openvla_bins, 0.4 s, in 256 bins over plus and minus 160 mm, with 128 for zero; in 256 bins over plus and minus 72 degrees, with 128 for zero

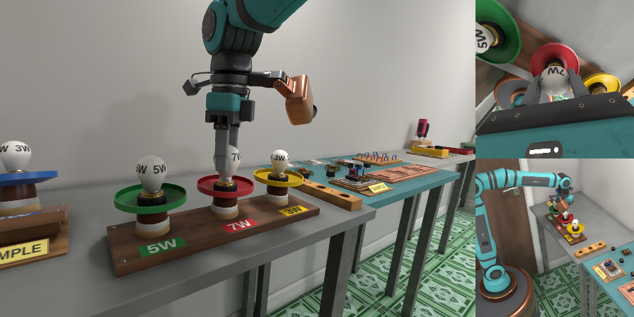R -21 5 446, -5 98 21, 24 -19 95, 50. Camera 978, 5 -98 -21

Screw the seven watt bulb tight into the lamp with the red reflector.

128 128 128 127 167 137 151
